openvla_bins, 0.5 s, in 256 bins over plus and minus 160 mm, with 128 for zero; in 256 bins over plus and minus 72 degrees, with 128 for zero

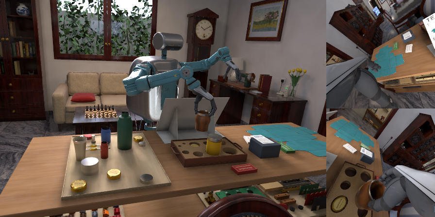R 206 22 1157, -6 96 28, 97 13 -22, 53, tips 17 11 125, 24 79 125, 6 78 125. L 525 -228 1758, -6 96 28, -73 -23 64, 96, tips 15 12 123, 23 -106 124, 6 -106 125. Base. Camera 1391, 6 -96 -28

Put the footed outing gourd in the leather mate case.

211 121 188 128 128 128 100 128 128 128 128 128 128 128 128 128 128 128 128 128 128 128 255 128 128 128 128 128 128 128 128 128 128 128 128
